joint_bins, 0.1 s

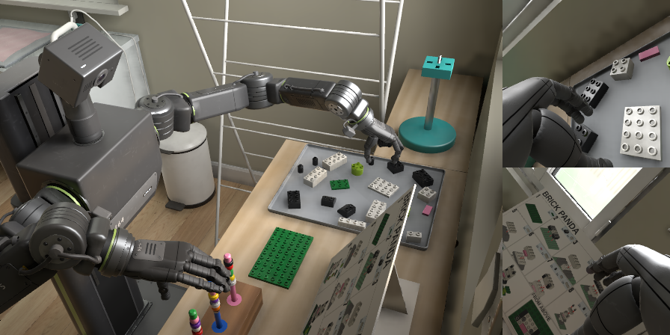R joints 147 78 -111 115 101 -61 17, 470 -280 286, 31 14 -94, 85 40 34, 81, tips 13 -10 103, 18 89 104, 3 90 105, -11 90 102, -24 88 86. L joints 77 58 -64 86 56 -76 44, 623 383 73, 3 0 -100, -95 -32 -3, 50, tips 13 -8 104, 20 -71 105, 5 -70 105, -8 -34 56, -18 -33 50. Torso joints 506. Base. Camera 771 -652 854, -36 70 -61, 91 40 -8

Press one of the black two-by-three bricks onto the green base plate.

128 128 128 128 128 128 128 255 128 128 128 128 128 128 128 128 128 128 128 128 128 128 128 135 112 119 102 121 131 136 157 128 128 128 128 128 128 128 128 128 128 128 128 128 128 128 128 128 128 128
